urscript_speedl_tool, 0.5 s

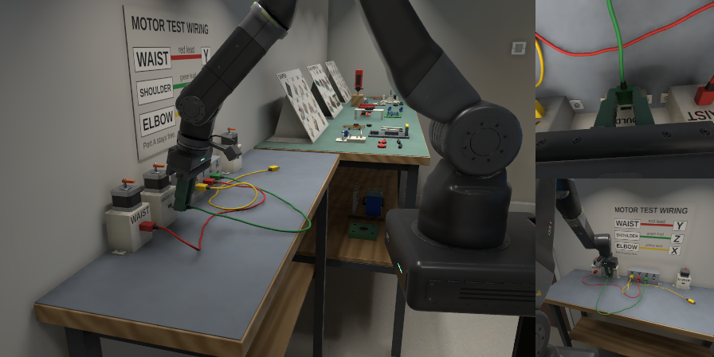R -181 310 845, -25 97 7, -28 0 -96, 19. Camera 362, 0 29 96, 100 1 0

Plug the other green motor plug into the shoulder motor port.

speedl(in_tool([-0.027, 0.001, 0.006, 0.00, 0.00, 0.00]), a=5)
rq_move(255)
